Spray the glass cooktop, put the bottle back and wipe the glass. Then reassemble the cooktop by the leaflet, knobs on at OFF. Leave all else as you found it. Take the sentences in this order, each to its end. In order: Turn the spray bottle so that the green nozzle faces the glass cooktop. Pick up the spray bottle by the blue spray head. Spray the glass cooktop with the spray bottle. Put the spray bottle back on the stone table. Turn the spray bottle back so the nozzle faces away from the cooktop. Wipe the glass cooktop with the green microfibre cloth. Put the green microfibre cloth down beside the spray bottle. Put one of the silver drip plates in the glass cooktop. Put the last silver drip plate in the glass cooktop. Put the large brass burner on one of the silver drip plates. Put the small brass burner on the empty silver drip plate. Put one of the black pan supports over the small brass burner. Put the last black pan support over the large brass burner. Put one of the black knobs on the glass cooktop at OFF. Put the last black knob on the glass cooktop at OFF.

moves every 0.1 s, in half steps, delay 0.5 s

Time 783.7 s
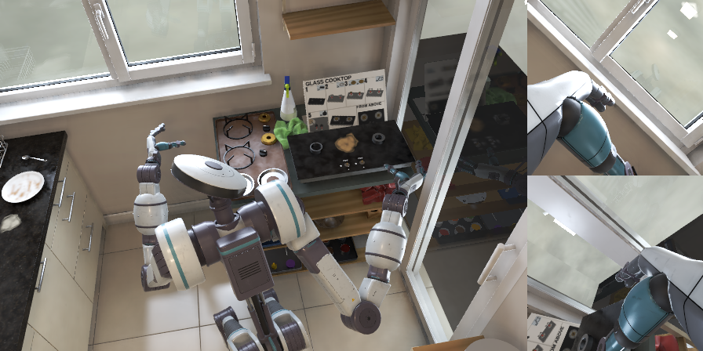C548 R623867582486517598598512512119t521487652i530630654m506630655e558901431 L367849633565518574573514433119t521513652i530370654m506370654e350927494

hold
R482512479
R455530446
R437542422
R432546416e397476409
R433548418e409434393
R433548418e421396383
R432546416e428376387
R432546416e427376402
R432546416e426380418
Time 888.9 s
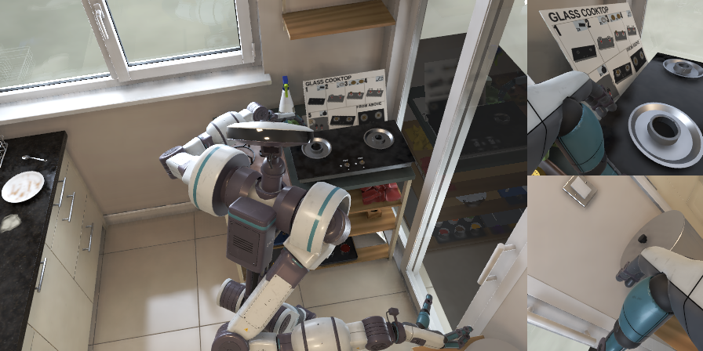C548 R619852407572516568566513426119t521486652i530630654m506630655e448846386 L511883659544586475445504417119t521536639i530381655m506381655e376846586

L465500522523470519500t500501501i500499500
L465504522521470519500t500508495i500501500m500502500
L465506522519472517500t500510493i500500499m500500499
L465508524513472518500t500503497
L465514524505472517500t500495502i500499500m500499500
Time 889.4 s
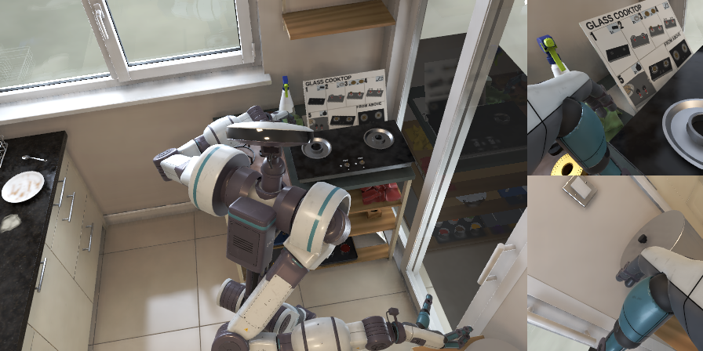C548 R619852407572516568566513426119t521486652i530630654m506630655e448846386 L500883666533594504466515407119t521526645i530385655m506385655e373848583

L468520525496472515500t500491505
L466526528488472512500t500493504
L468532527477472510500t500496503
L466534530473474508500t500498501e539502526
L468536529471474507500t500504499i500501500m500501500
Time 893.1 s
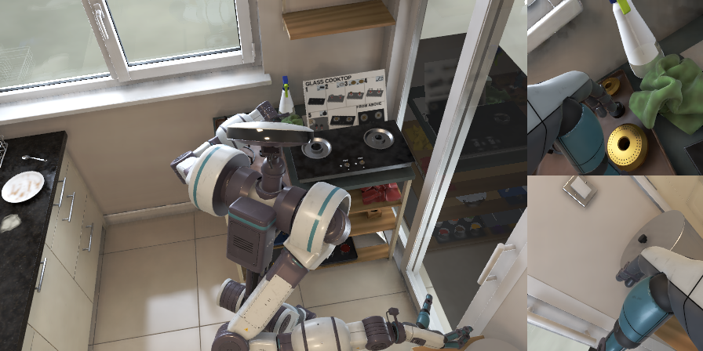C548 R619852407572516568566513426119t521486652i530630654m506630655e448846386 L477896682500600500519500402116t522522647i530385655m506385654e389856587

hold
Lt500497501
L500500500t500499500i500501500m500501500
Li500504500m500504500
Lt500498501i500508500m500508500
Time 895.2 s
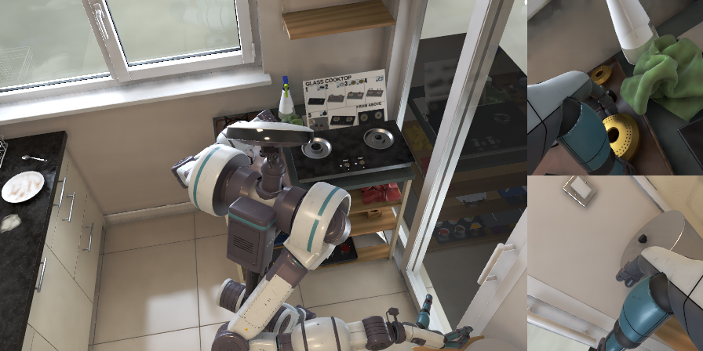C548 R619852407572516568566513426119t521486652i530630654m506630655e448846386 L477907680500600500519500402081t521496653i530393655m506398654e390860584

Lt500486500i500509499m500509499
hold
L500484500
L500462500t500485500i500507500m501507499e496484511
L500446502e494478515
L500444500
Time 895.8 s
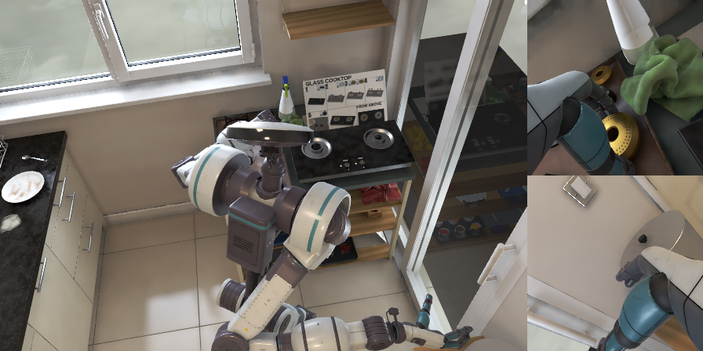C548 R619852407572516568566513426119t521486652i530630654m506630655e448846386 L477907681500600500519500402075t522494654i530397655m506398654e390860584

L502462498
L500480500
hold
hold
hold
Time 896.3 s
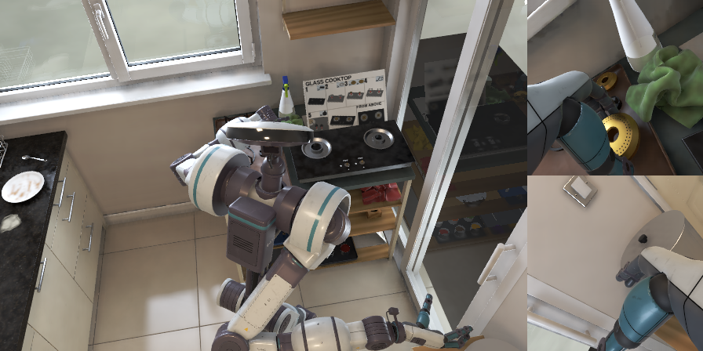C548 R619851407572516568566512426119t521486652i530630654m506630655e448846386 L477899681500600500519500402075t522494654i530398655m506399654e389857585

hold
L500496500
L500496498
L500496498
hold
hold
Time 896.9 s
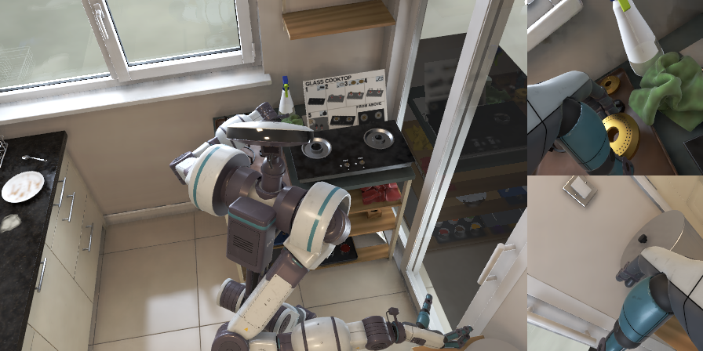C548 R619852407572516568566512426119t521486652i530630654m506630655e448846386 L477896681500600500519500402075t522494654i530398655m506399654e389856586

L524468488500516502500
L549440476500532502500
L562428470500540500500
L564440468500540500500
L569452465500540500500e511484520
L575466462498540498500e517488520
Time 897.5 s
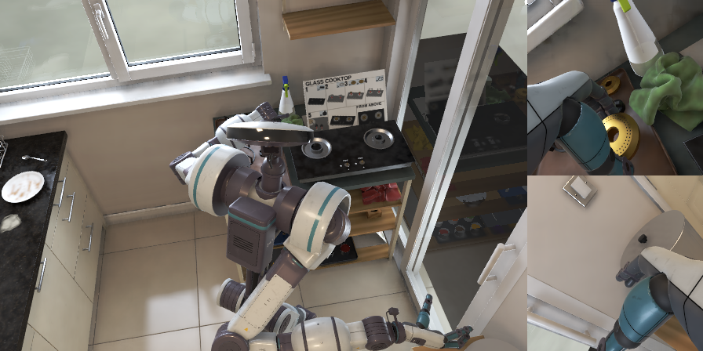C548 R619852407572517568566512426119t521486652i530630654m506630655e448846386 L477895680500600500518500402075t522494654i530398655m506399654e388856586

L581482459498540498500e525498514
L587492458500540498500e532504513
L588498456500540500500
L588498456500540500500
L588498456498540498500
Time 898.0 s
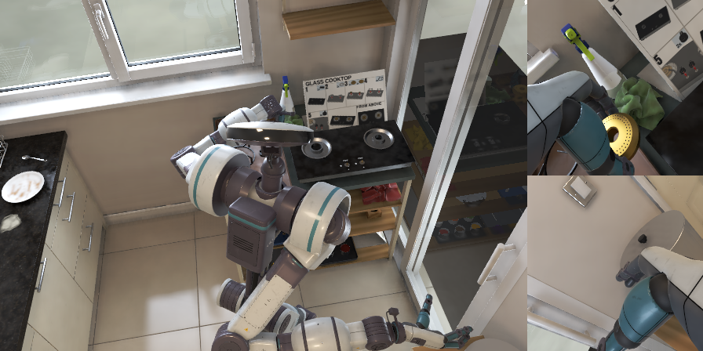C548 R619852407572516568566512426119t521486652i530630654m506630655e448846386 L494880672499600501483501401075t522494654i530398655m506399654e390852591

L586498456498538498500
L585498458500538498500
L575500462500534498500
L545498477500520498500
L517498491
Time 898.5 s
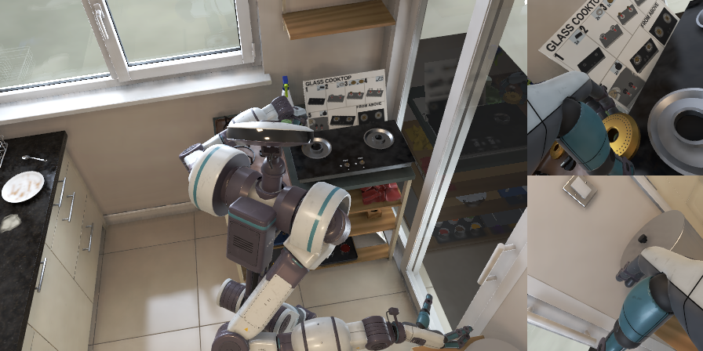C548 R619852407572517568566512426119t521486652i530630654m506630655e448846386 L519878660499600501446500416075t522494654i530398655m506399654e401853595

hold
hold
hold
L503506483
L509514466498502500500
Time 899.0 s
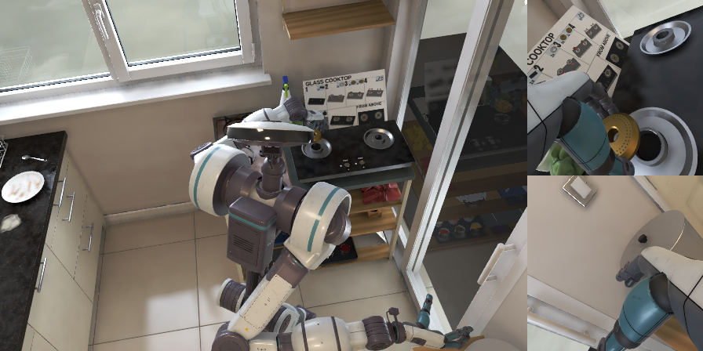C548 R620852407572517568566513426119t521486652i530630654m506630655e448846386 L534878652499600501428500430075t522494654i530398655m506399654e410854597

L509518456
L508516460e496508490
L506516471
L504512485
L501514496
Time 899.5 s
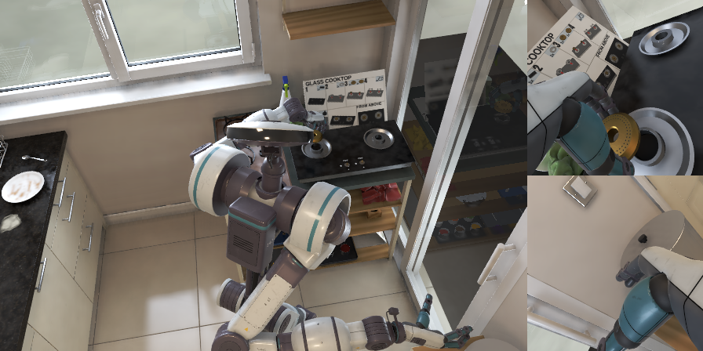C548 R619852407572517568566512426119t521486652i530630654m506630655e448846386 L534879650500600501428501430075t522494654i530398655m506399654e410855597

L502514500
L500518500
L500518500
hold
L500502498
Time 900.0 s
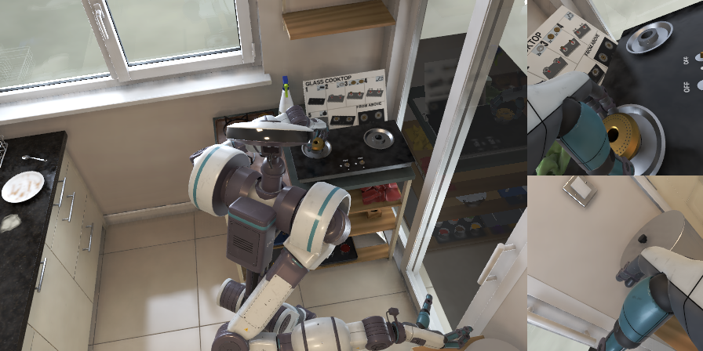C548 R619852407572517568566513426119t521486652i530630654m506630655e448846386 L536884643500600500428500431075t522494654i530398655m506399654e409857594

hold
hold
L500504500t501489500i499505500m500505500
Lt500496500i500502500m500502500
Lt500501500i500499500m500499500
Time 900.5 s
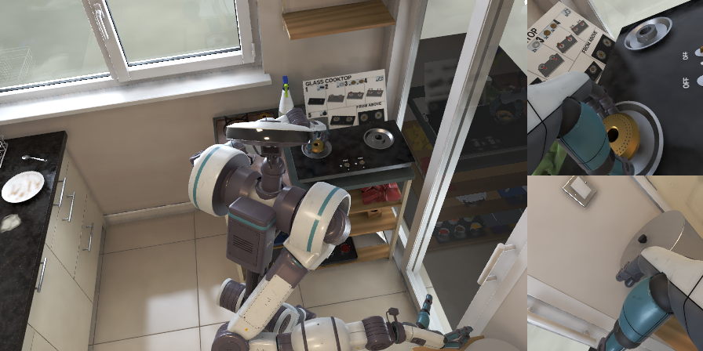C548 R619852407572516568566513426119t521486652i530630654m506630655e448846386 L536887643500600500428500431075t521494653i530398655m506399654e409858593

hold
Lt500501500i500499500m500499500
Li500499500m500499500
Lt500503500i500497500m500497500
Lt500507500i500492500m500492500
Lt500505500i500491500m500490500
Lt500502500
Lt500498500
Lt500497500
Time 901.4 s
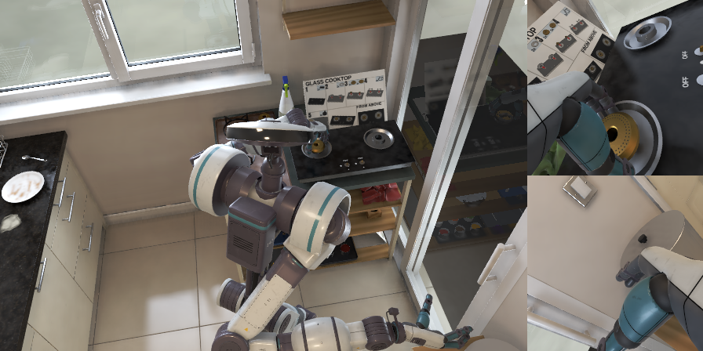C548 R619852407572517568566513426119t521486652i530630654m506630655e448846386 L536887643500600500428500431080t521497653i530396655m506397655e409859593

Lt500497500
Lt500497500
hold
L498494500i500501500m500502500
L491470506506500497500t500496500i500505500m500505500
L480450511511500492500t500495500
L458460519520498489500t500495500i500505500m500505500
L441486525528498483500t500495500
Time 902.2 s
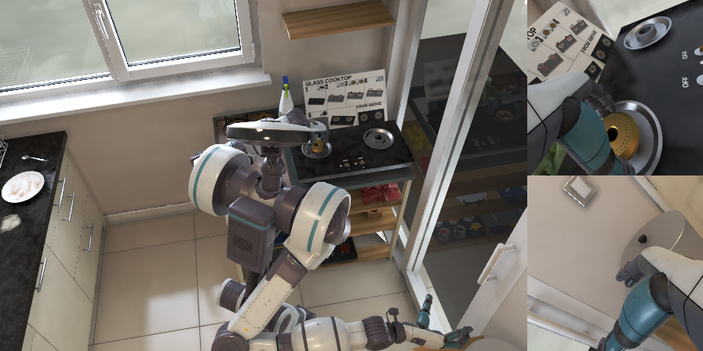C548 R619852407572516568566513426119t521486652i530630654m506630655e448846386 L536887643500600500428500431091t522498653i530387655m506386655e409859593

L432502533528500483500i500502500m500501500
L432502541526500486500t499500500m500501500
L431502553521500491500t500498500i500502500m500501500e422476478
L429506564515500496500t500499500i499500500e433466486
L427502576510498500500e445460497
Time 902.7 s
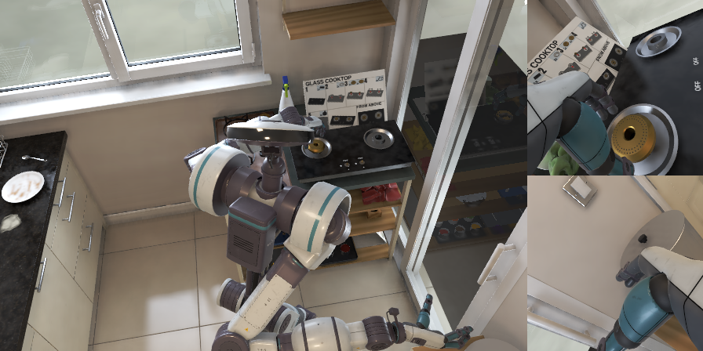C548 R619852407572517568567513426119t521486652i530630654m506630655e448846386 L529880647507599514429515431079t522492653i530393655m506393655e398857591

L426500581507498503500i500499500
L424504583503498504500
L424500585503498504500
L428502582503498504500
L430504582503498504500
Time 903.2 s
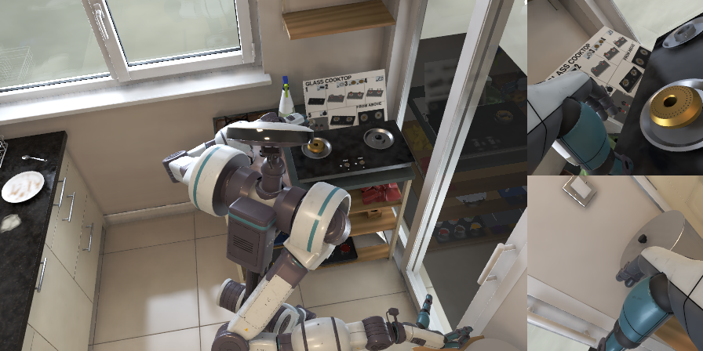C548 R619851407572516568567513426119t521486652i530630654m506630655e448846386 L511879662514594530431531435076t522490653i529394655m506394655e379850585

L434510581501498504500
L438514581501498506500
L445524577499498506500
L451528575497496505500
L455536572495496505500
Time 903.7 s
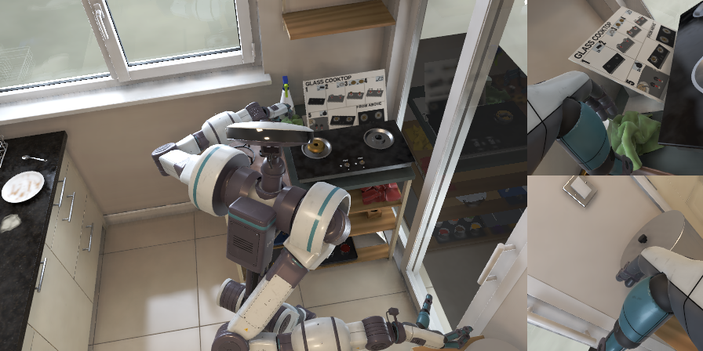C548 R619852407572516568567513426119t521486652i530630654m506630655e448846386 L493880682511594532430530435076t522490653i530394655m506394655e372842587

L457538572493498507500
L459540571493498507500
L464536566495498505500e537496527
L476524542496498503500
hold
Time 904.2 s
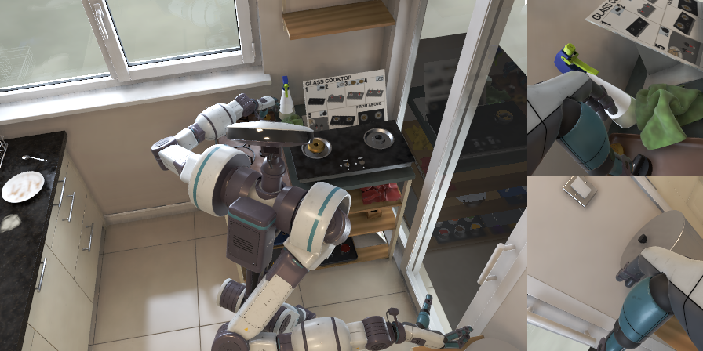C548 R619852407572516568566513426119t521486652i530630654m506630655e448846386 L478886702506595531431526433076t522490653i530394655m506394655e372836591

hold
hold
L506518511491504506500
L513536520481510507500
L518540522483510507500
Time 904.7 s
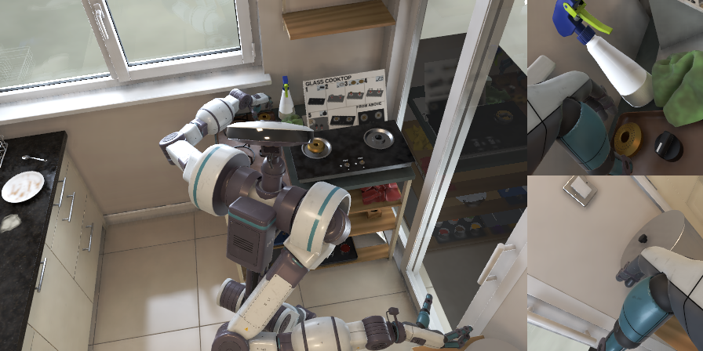C548 R619851407572517568566512426119t521486652i530630654m506630655e448846386 L469894718502597525430519431076t522490653i530394655m506394655e380835597

L512534512488506504500
L505528503494502503500
L497520496
L492512489500496500500
L489504483500490498500
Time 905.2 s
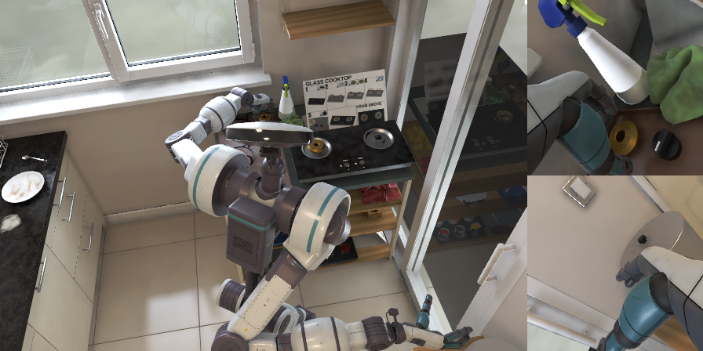C548 R619852407572516568566512426119t521486652i530630654m506630655e448846386 L471899719499598518427512433076t522490653i530394655m506394655e386836600

L487500480500488498500
L488500476498490498500
L486500476498490498500
L491500479500490498500
L494502487
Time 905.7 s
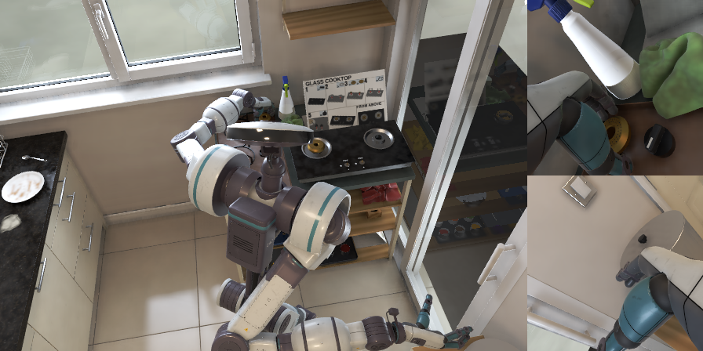C548 R619852407572516568566513426119t521486652i530630654m506630655e448846386 L470904718498599514428508431076t522490653i530394655m506393655e390838601

hold
L500500500498500500500
hold
hold
hold
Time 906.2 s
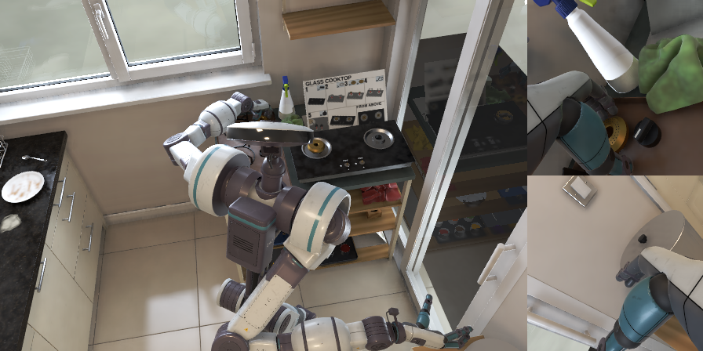C548 R619852407572516568566513426119t521486652i530630654m506630655e448846386 L468904713498599513434509425076t522490653i530394655m506393655e384838597

Lm499501500
L499500506496502501500
L496500515490506500500
L496500523484508499500
L498500525484508499500m501500500
L501502518488506498500
L499510508494504499500
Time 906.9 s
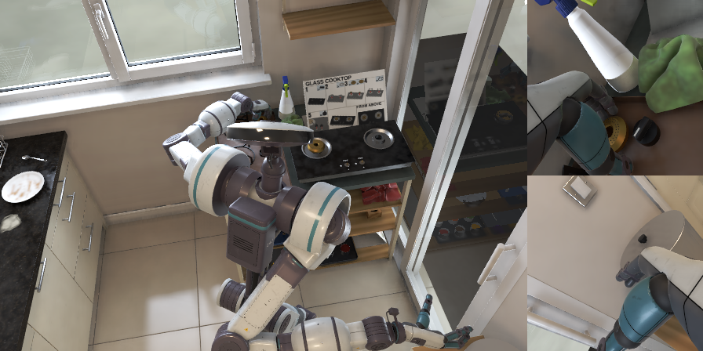C548 R619852407572516568566513426119t521486652i530630654m506630655e448846386 L468904713498599512434508425076t522490653i530394655m505393655e384837598

L500514500
hold
hold
hold
Lt500497500i500503500m500504500
